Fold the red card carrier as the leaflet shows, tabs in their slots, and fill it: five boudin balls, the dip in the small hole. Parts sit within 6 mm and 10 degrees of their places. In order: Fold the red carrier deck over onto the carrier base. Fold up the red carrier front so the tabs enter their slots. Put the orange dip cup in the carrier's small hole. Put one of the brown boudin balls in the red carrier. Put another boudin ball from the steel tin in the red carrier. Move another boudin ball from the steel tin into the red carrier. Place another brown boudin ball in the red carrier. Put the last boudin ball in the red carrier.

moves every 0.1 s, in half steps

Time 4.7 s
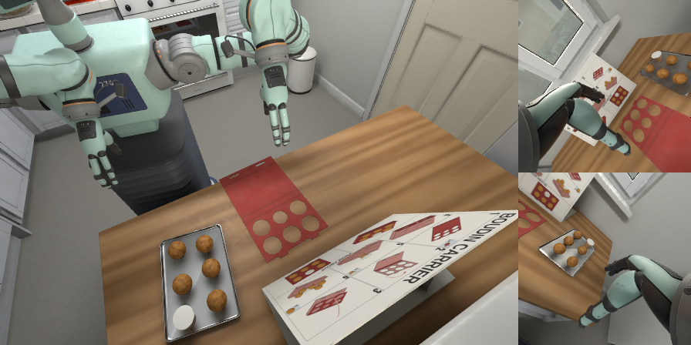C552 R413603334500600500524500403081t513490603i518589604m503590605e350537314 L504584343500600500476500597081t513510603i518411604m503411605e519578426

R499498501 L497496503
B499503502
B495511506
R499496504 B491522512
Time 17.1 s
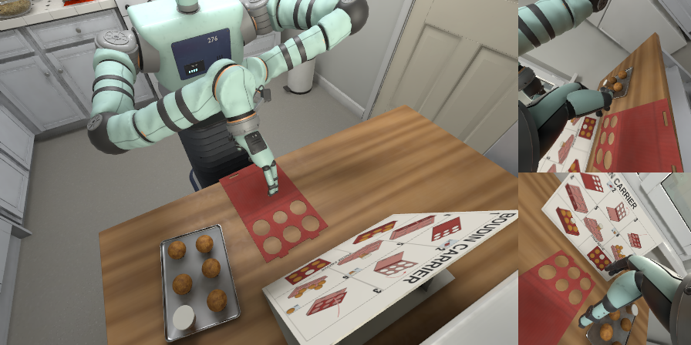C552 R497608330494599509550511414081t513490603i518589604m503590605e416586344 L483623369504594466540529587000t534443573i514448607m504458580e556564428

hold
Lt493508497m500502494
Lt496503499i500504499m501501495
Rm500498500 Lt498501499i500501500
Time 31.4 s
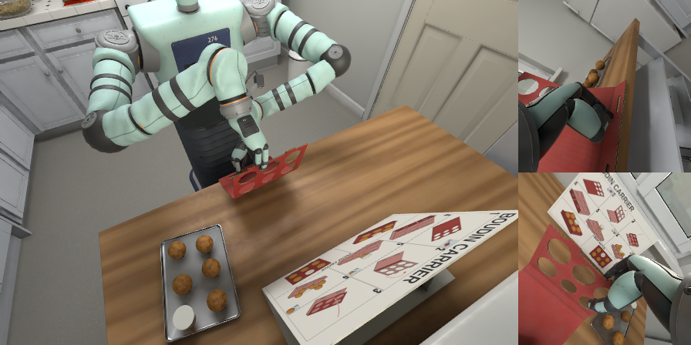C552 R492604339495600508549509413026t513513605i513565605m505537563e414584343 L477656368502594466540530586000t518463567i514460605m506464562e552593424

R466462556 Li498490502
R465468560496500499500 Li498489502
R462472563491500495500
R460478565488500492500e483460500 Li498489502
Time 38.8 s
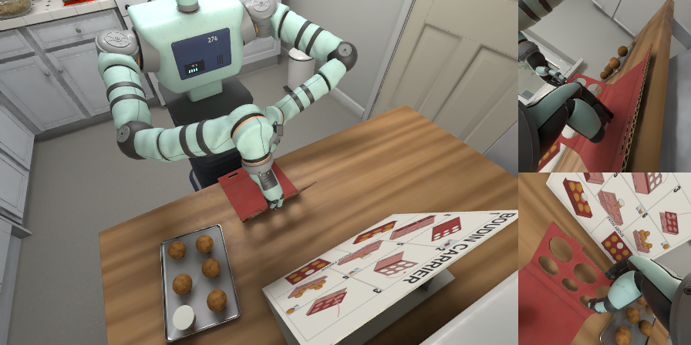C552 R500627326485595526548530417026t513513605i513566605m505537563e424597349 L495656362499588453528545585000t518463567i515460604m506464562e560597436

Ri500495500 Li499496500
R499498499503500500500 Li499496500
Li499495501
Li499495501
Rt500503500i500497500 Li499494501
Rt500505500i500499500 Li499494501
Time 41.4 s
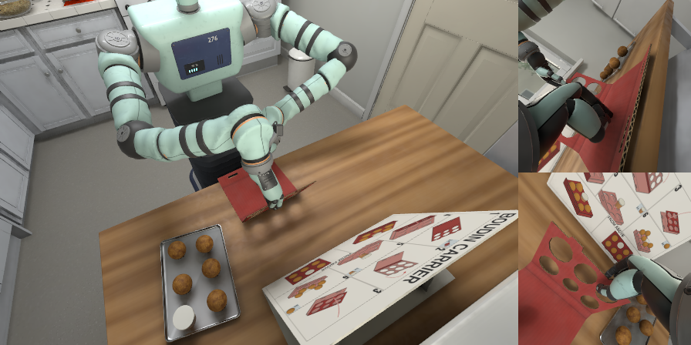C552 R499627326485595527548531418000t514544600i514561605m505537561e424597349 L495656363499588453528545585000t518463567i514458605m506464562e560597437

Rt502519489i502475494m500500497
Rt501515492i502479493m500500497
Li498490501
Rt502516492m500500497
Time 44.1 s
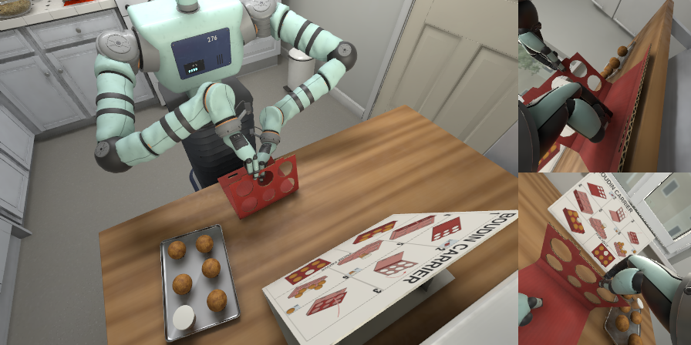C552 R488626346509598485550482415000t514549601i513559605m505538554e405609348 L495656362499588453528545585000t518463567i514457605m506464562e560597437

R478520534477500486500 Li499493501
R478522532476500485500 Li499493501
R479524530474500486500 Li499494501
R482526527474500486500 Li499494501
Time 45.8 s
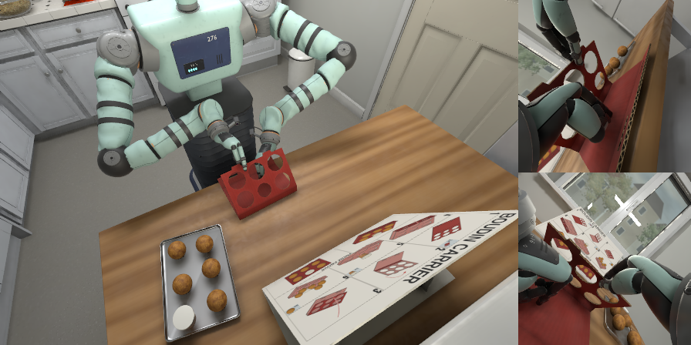C552 R482635357533577445539436434000t513549601i513559604m505539553e397621354 L495657362499588453528545585000t518463567i514456606m506464562e560598437

R507516481 Li500497500
R507520481501500501500 Li500497500
R508520483500500500500 Li500498500
R507518484 Li500498500
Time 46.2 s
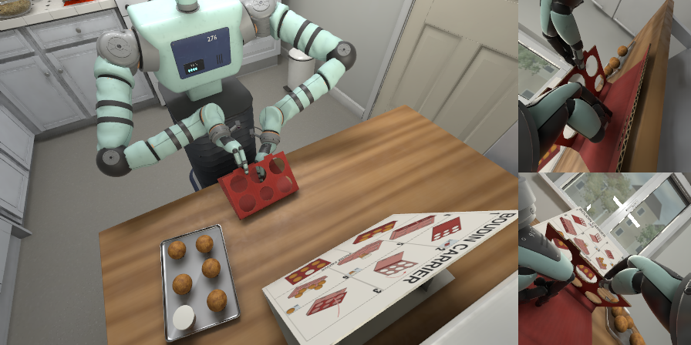C552 R483637355533576444538435435000t513549601i512559604m505539553e397620353 L495657362499588453528545585000t518463567i514456606m506464562e560598437

R504520487e503492494 Li500498500
R504520487500500500500 Li500498500
R503518489 Li500498500
R503514491 Li500498500
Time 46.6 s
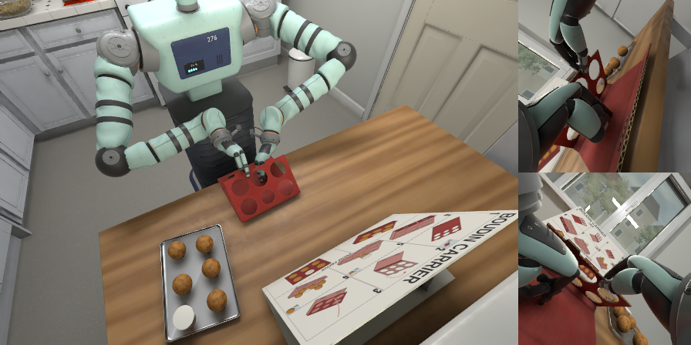C552 R483639354534575443538434435000t513549601i512559604m505539553e397619353 L495657362499588453528545585000t518463567i514456606m506464562e560598436

R503510491 Li500498500
Li500498500
Li500498500
Li500499500
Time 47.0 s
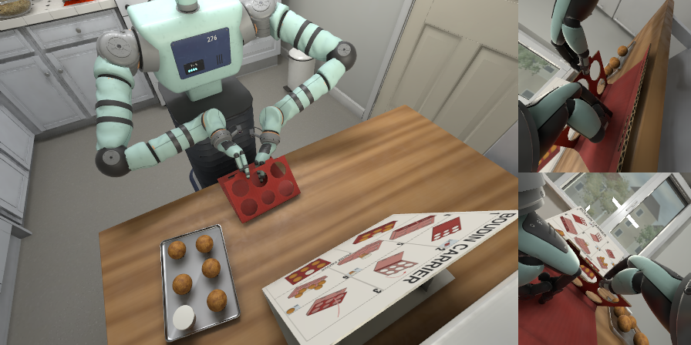C552 R483640354534575443538434435000t513549601i512559604m505539553e397619353 L495657362499588453528545585000t518463567i514457605m506464562e560598436

R501500493504502504500t502520488
R501492493507502507500 Li500499499
R500488494510500507500
R500486497511500505500 Li500499500
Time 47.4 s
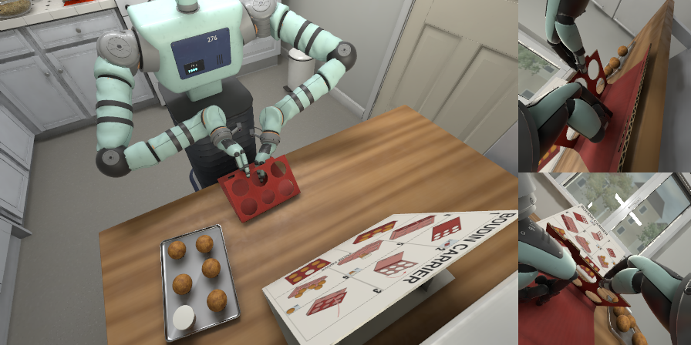C552 R483638354532578446539437433000t514548601i513558604m505539553e397619353 L495656362499588453528545585000t518463567i514457605m506464562e560598436

R500484497510500507500t502521487i504477492
R499486499510500507500 L499512499i500498500
R499492499507500504500 L499502499i500498500
L499490499i500498500
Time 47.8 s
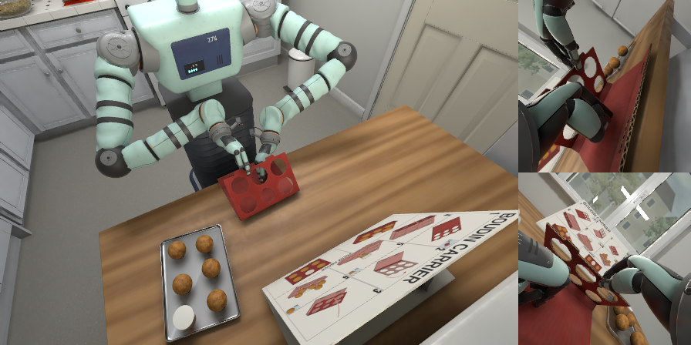C552 R483635354529582451542443429000t514549601i515559605m505539553e397619352 L495656362499589454527545585000t518463567i514458605m506464562e560597436

R500498500 L500486500i500498500
L502484507
L509480531i499500500
R499502504 L520476552501500499500i500501500
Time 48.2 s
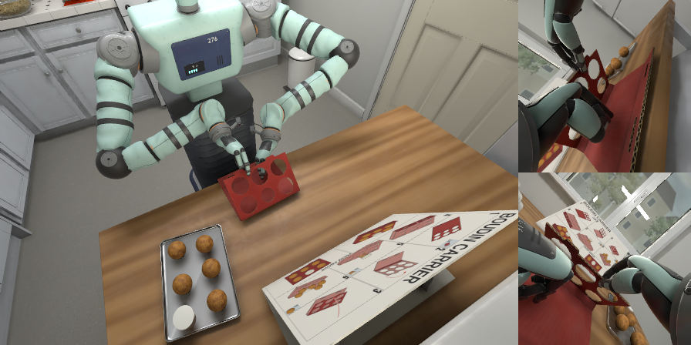C552 R483635353529583452542444429000t515549601i515559605m505539553e397619352 L496653364499589454528544585000t518463567i514460605m506464562e562595438

R493514513493502496500e499504504 L521474556508500500500
R488526521483502492500 L517474549516502501500
R486532523480500489500t501521486 L511472538523506499500e513430507
R488538521480498489500 L506472531528508499500e506416494
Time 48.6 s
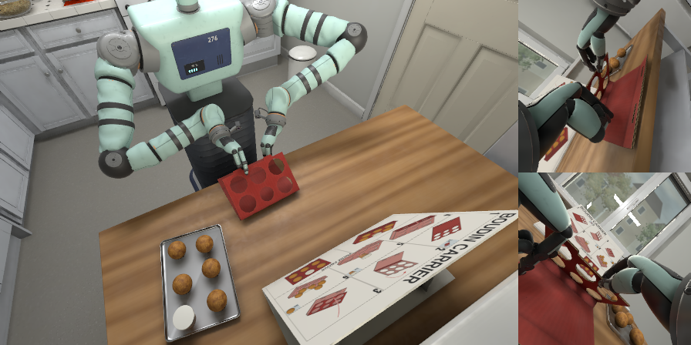C552 R481639357533575443538434435000t514548602i515559605m505539553e396622355 L500648375499593463529535589000t518463567i515460605m506464562e567584444

R488540519479500488500 L505472527531508499500
R490536516481500488500 L506470528531508499500
R495522511490498493500 L506470528531508499500
R497508506t502522485 L503472528530508501500
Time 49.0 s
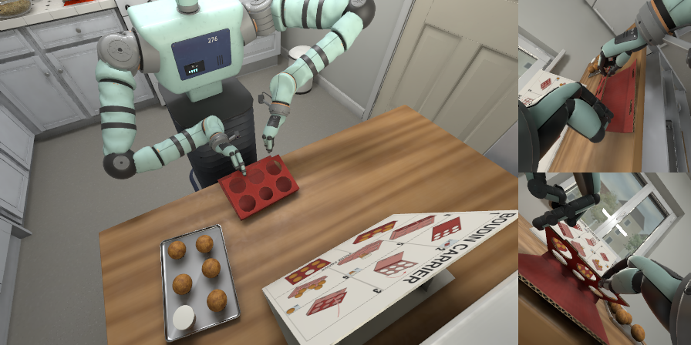C552 R480646360539564434532423445000t514548602i515559605m505539553e395626358 L502642382497599485535515592000t518463567i515460605m506464562e567567444

R499502501 L502480518520504500500
hold
hold
hold
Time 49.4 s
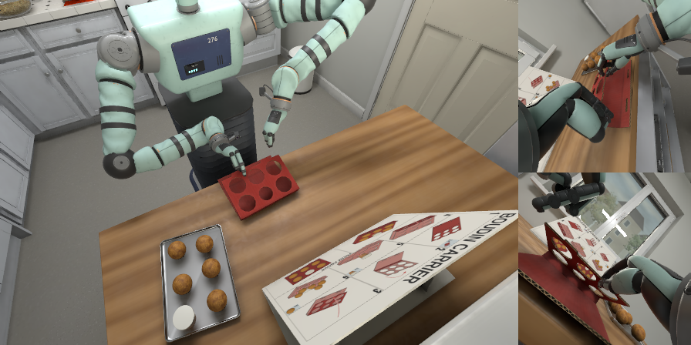C552 R480646360539564434532423445000t515548602i515559605m505539553e395626358 L502640384497600493537507593000t518463567i515460605m506464562e565560444

hold
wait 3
R499502501t501512493i500488497
R499504504t501500500i500499500
R499504504t500499500i500501500
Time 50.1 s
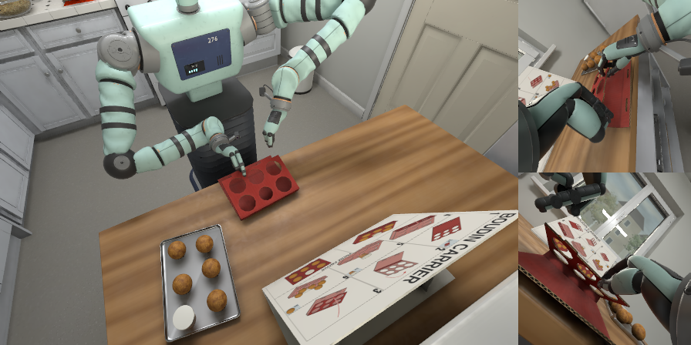C552 R479647360539564434532423445000t515546602i514560605m505538552e395627358 L502640384497600494537507593000t518463567i515460605m506464562e565560444

R499502504t500499499i501501500
R497502506t500499499i501502500
R497502506t500498500i501502500
R497502506t498483502i499509500m500499504 L499498501
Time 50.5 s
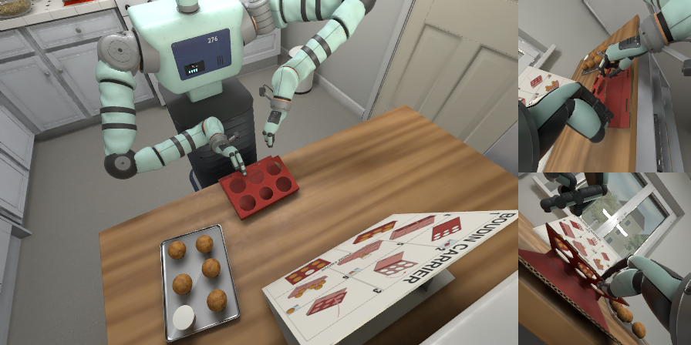C552 R479648361539565434533424444000t515544602i515564605m505538552e395628359 L502640384497600494537507593000t518463567i515460605m506464562e565560444

R499502504t498472503i498515500m500499505
R499500504t498473502i497515499m500500505
R499500504i498511499m500500505
Rt499491500i498506499m500500504
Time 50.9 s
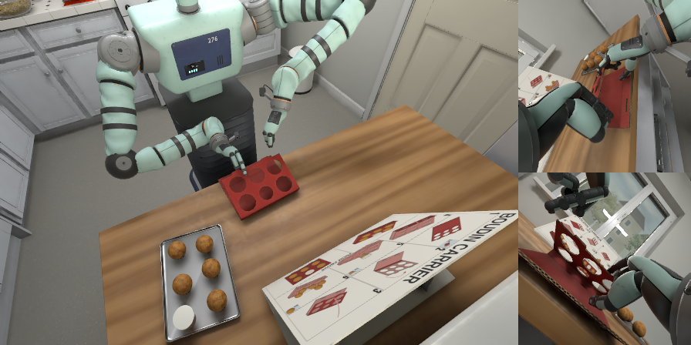C552 R479648362539565434533424444031t513516604i512582604m505537559e395628359 L502640384497600494537507593000t518463567i515460605m506464562e565560444

Rt500496500i499501500m500499504
Ri499498501
Ri500496501
Ri500495501m500500501
Ri501494501
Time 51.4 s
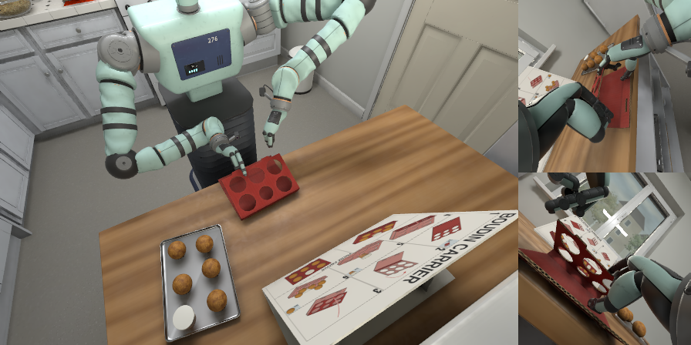C552 R479648362539565434533424444033t513513604i512581605m505536562e395628359 L502640384497600494537507593000t518463567i515460605m506464562e565560444

Ri501494501
Ri501494501
hold
Ri500496500
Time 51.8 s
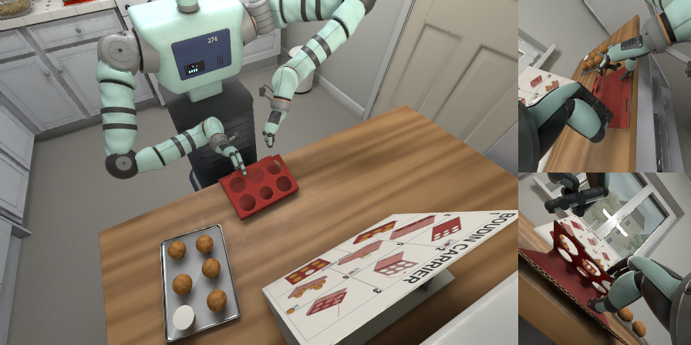C552 R479648362539565434533424444031t513513604i513577606m505536563e395628359 L502640384497600494537507593000t518463567i515460605m506464562e565560444

hold
hold
R499498501
hold
hold
Ri501499500
Ri501500500
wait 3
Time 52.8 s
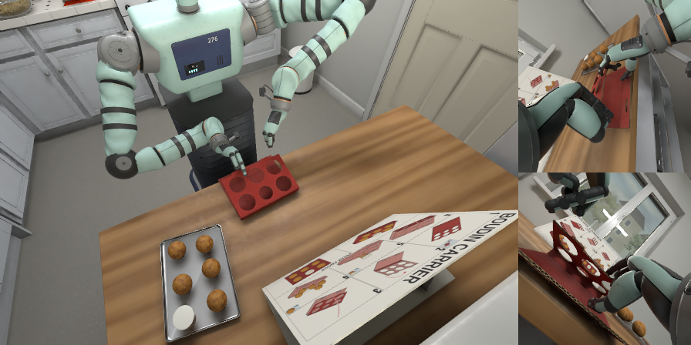C552 R479648362539565434533424444030t513513604i513576605m505537563e395628359 L502640384497600494537507593000t518463567i515460605m506464562e565560444

R494496500502492510500e498474482
R490496502506482520500
R489496500509478522500i499500500
R490494499509478520500
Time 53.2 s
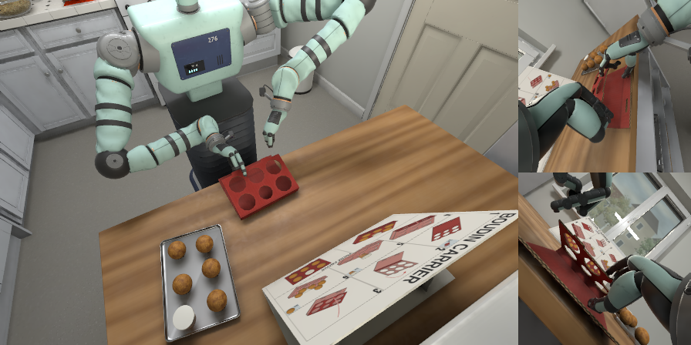C552 R478648362538571441547430446030t513513604i513576605m505537563e393620354 L502640384497600494537507593000t518463567i515460605m506464562e565560444

R490494499509478520500
R489494497510478521500i500499500e491426463
R490494496512478520500e492420465
R493494496512476520500e489420473
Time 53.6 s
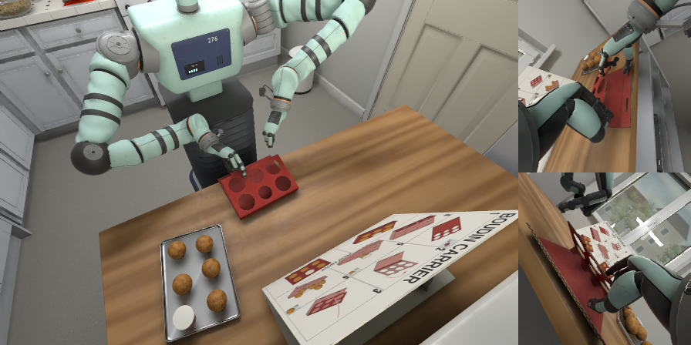C552 R476648362536581453565442451031t513513604i512577605m505537563e391605346 L502640384497600494537507593000t518463567i515460605m506464562e565560444

R493494496512476520500i500498500e487422479
R493492496513478518500e487422482
R493494496515478517500i500498501 L499498501
R494494494517476517500
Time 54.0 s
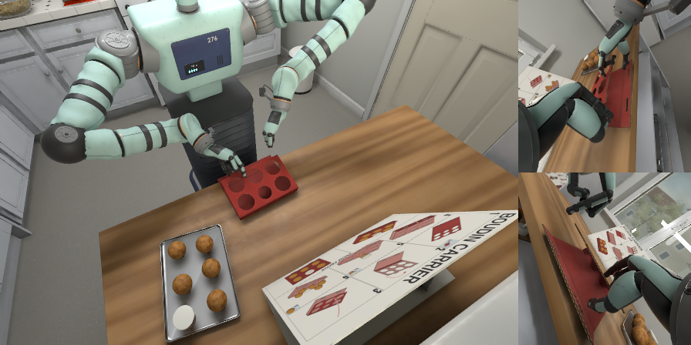C552 R474648361531589467580456459030t513513604i512576605m505537563e388589342 L502640384497600494537507593000t518463567i515460605m506464562e565560444

R494494494519476515500
R494494494520478514500 L496498499
R496494493520478514500i501499500 L488496486
R497494492519478512500 L478494474
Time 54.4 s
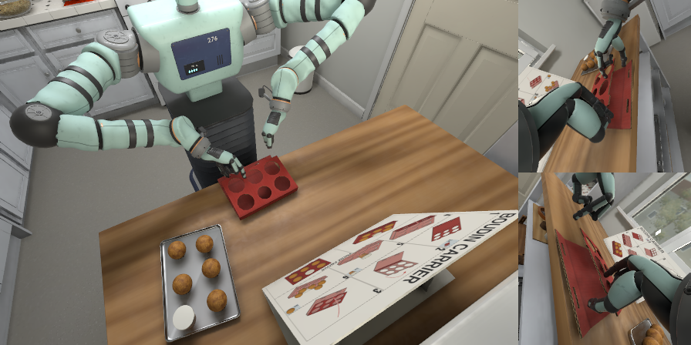C552 R473647360526595485591471469030t513513604i512576606m505537563e384576342 L501640383497600494537507593000t518463567i515460605m506464562e564560442

R497496492521478512500 L472494465
R497496494521478512500e509446503 L471492464
R498496493521478512500 L472492465499498501500
R498496493520480511500i500499499 L475494471
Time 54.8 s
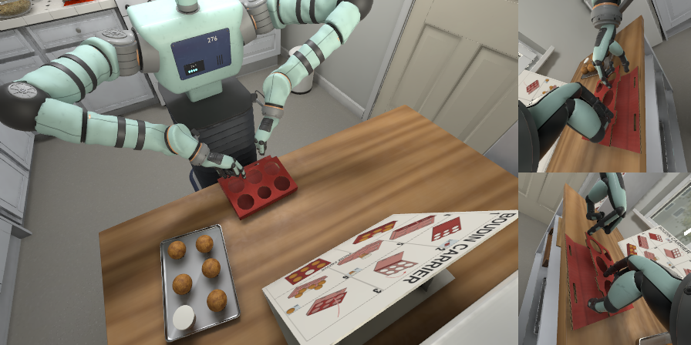C552 R472647358518598504597483482030t513513604i513576606m505537563e385565343 L495639375497600494536507593000t518463567i515460605m506464562e559559433

R500494497513488507500 L485496483
hold
R500498503 L499496501
hold
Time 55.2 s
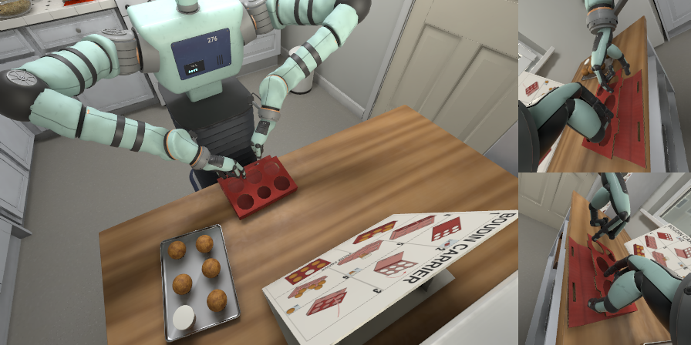C552 R472647358515598510598487486030t513513604i513576605m505537563e387561343 L493639372497600493536507593000t518463567i515460605m506464562e557560431

Ri500500501
hold
R500498503
R502500504
L503496503
hold
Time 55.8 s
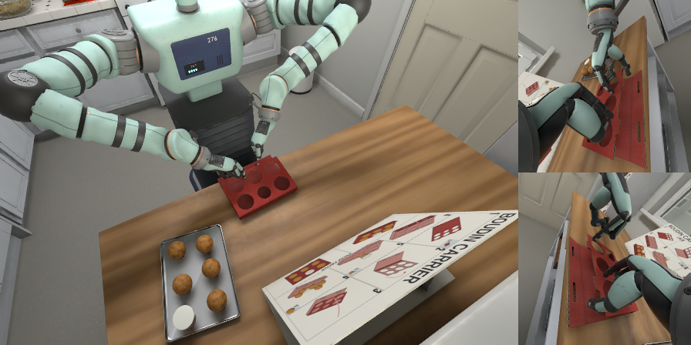C552 R472647358515598510598487486030t513513604i513576606m505537563e387561343 L493639372497600493536507593000t518463567i515460605m506464562e558560431

Ri499500500 L500498503
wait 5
Ri501500500
hold
hold
Ri500501499
hold
hold
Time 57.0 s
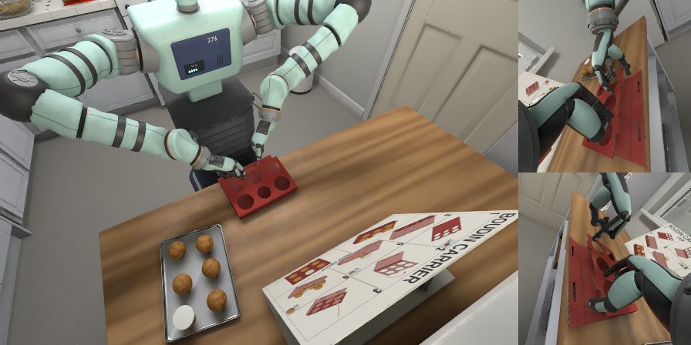C552 R472647358515598510598487486030t513513604i513576605m505537563e387561343 L493639372497600493536507593000t518463567i515460605m506464562e558560431

hold
hold
Ri500500501
hold
hold
hold
hold
hold
Ri500499500
hold
hold
hold
hold
hold
hold
hold
hold
Ri501500500
hold
hold
Ri500499500
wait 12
Ri499500500
hold
hold
hold
Ri500499500
hold
hold
hold
Ri501499500
hold
hold
hold
hold
hold
hold
hold
hold
hold
Ri500500501
hold
hold
hold
Ri500500499
hold
hold
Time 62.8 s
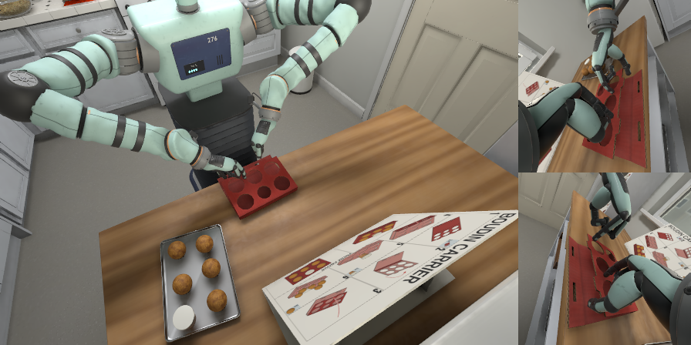C552 R473647358515598510598487486030t513513604i513576605m505537563e387561343 L493639372497600493536507593000t518463567i515460605m506464562e558560431

hold
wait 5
R499502504500502500500 L494508478e481500476
R499506504i499499500 L488518452501502499500e468506458
R497510503 L488524449e472520460
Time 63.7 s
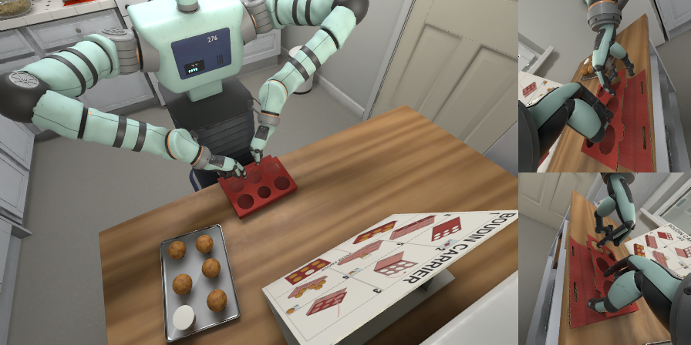C552 R473648359515598510598487485030t513513604i513576605m505537563e387562343 L492641367497600494537506593000t518463567i515460605m506464562e554560427

R497510503 L491530458e475526465
R499506504i500499501 L495538476499500499500
L498542493
L499542501
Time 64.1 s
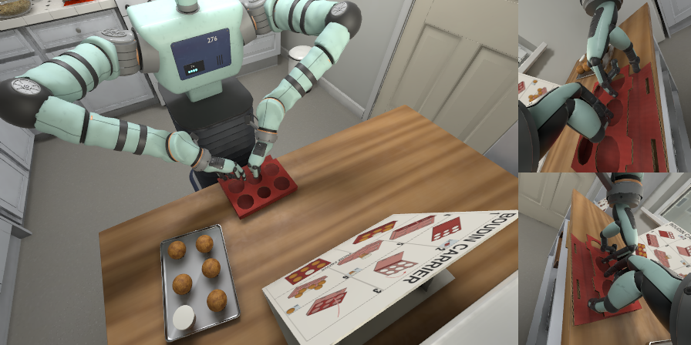C552 R472650359515598510598487485030t513513604i512576606m505537563e387564343 L491650361498600494537506593000t518463567i515460605m506464562e551567421

L500534503
Ri501499500 L500530503
L500524503
Ri500499499 L500516503
